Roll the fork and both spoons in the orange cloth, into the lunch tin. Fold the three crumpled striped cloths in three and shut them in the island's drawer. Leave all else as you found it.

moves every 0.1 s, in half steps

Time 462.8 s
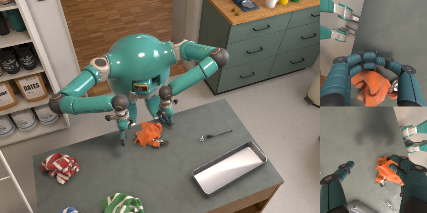C550 R453784446500600500510500600081t500446646i512545647m488544647e380742458 L501808483500600500564500423000t500510631i512496629m488496629e563718509

R507500503t500509500i500495500m500495500 L513498504500506500500
R507500505t500509500i500495500m500496500 L513498502500506500500
R507500505t500509500i500496500 L511500502500504500500
R505500503t500498500i500499500m500499500 L511500502500504500500
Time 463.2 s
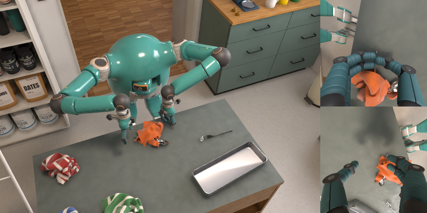C550 R454784446500600500510500600066t500457646i512539647m488539647e382742457 L503808483500600500561500421000t500510631i512496629m488496629e565718510

R505500503t500501500i500496500m500495500 L511498502500504500500
R507500503t500503500i500499500m500499500 L511498502500504500500
R507500503t500504500 L511498504500506500500
R507500503t500504500 L511498504500506500500
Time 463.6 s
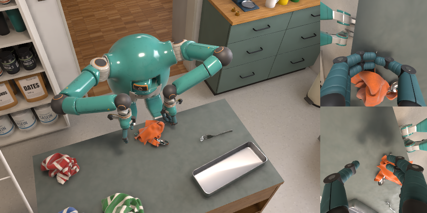C550 R455784447500600500510500600063t500458646i512538647m488537647e383742457 L506807484500600500558500418000t500510631i512496629m488496629e568718512

R507500505t500503499i500497499m500498499 L511498502500504500500
R507500505t500508499i500493499m500493499 L513500502500504500500
R507500503500498500500t500502500i500501500m500501500 L513500502
R507500503 L511498502500502500500
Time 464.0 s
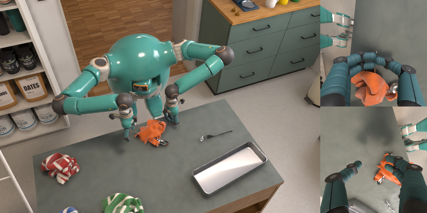C550 R457784448500600500509500600055t500463645i512535646m488535646e384743456 L508807484500600500556500417000t500510631i512496629m488496629e570719514

R507500503i500504500 L511498502500504500500
R507500503 L511498504
R507500503500498500500 L513500504500504500500e506496509
R507500503 L513500502
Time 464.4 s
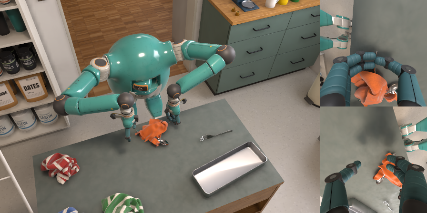C550 R458784448500600500508500600059t500462646i512538646m488538646e385743456 L511807485500600500553500415000t500510631i512496629m488496629e572718515

R505500505 L511498502500502500500
R507500505 L511498502500504500500
R507500505500498498500 L513500502
R507500503 L513500502500504500500
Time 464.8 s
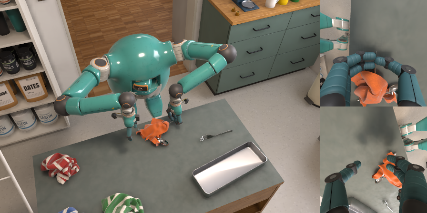C550 R460784449501600500507500600059t500462646i512538646m488538646e387743456 L513807485500600500551500414000t500510631i512496629m488496629e574718517

R507500503500498500500 L513498504
R507500503 L511498502500502500500
R507500503 L511500502500504500500
R507502503 L513500502
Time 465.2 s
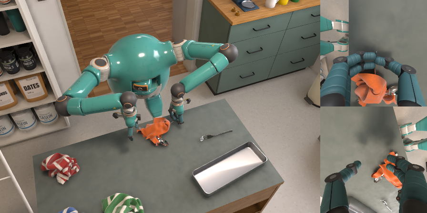C550 R461784450500600500506500600059t500462646i512538646m488538646e388743455 L515807485500600500549500413000t500510631i512496629m488497629e575719519

R507502503500498500500 L513498502500502500500
R507500503 L513498502500504500500
R507500505 L513500502500504500500
R507500505 L513500502500504500500
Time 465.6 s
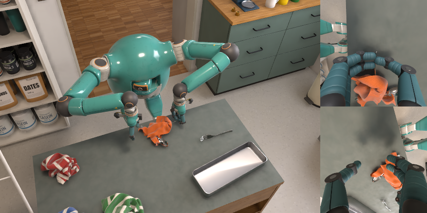C550 R462784451500600500506500600059t500462646i512538646m488538646e389743455 L518807485500600500547500412000t500510631i512496629m488497629e577719520

R507500503500498500500 L511498502
R507500503 L511498502500502500500
R507502503 L513500502500504500500
R507502503500498500500 L513500502
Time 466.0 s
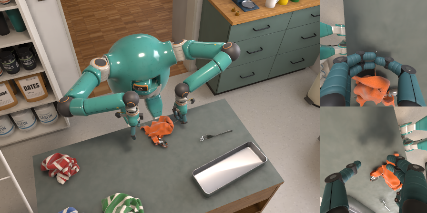C550 R464784451500600500505500600059t500462646i512538646m488538646e391743454 L521806486500600500545500411000t500510631i512496629m488497629e579720522

R509500502 L513498502500504500500
R507500503 L513498502
R507500505 L512500500500502500500
R507502505500498500500 L510500500500504500500i500507496m500506497
